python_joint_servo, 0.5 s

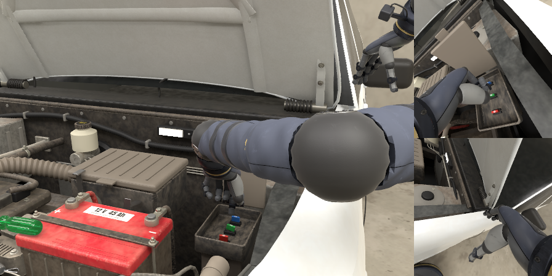R joints 121 11 -86 106 -95 95 -86, 438 55 1097, 0 0 -100, 100 0 0, 96, tips 15 -12 123, 21 106 124, 4 106 125, -13 107 122, -28 104 102. L joints 69 104 -83 107 118 -48 -47, 389 481 858, -1 -1 -100, -81 59 0, 0, tips 36 -62 87, 16 -57 127, 6 -46 88, -11 -44 89, -28 -44 85. Torso joints 605. Camera -268 816 1267, 87 -37 -31, -40 -92 -1
right.servo_j([2.112, 0.196, -1.494, 1.849, -1.654, 1.653, -1.496])
right.gripper.move(0.096)
right.move_thumb(0.015, -0.012, 0.123)
right.move_index(0.021, 0.106, 0.124)
right.move_middle(0.004, 0.106, 0.125)
right.move_ring(-0.013, 0.107, 0.122)
right.move_little(-0.028, 0.104, 0.102)
left.servo_j([1.213, 1.819, -1.454, 1.861, 2.066, -0.830, -0.821])
left.gripper.move(0.000)
left.move_thumb(0.036, -0.062, 0.087)
left.move_index(0.016, -0.057, 0.127)
left.move_middle(0.006, -0.046, 0.088)
left.move_ring(-0.011, -0.044, 0.089)
left.move_little(-0.028, -0.044, 0.085)
torso.move(0.605)

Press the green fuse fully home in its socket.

right.servo_j([2.111, 0.195, -1.494, 1.849, -1.655, 1.653, -1.496])
left.servo_j([1.211, 1.816, -1.465, 1.850, 2.075, -0.822, -0.838])
left.move_thumb(0.021, -0.044, 0.081)
left.move_index(0.017, -0.048, 0.124)
left.move_middle(0.006, -0.043, 0.074)
left.move_ring(-0.010, -0.041, 0.066)
left.move_little(-0.022, -0.039, 0.059)
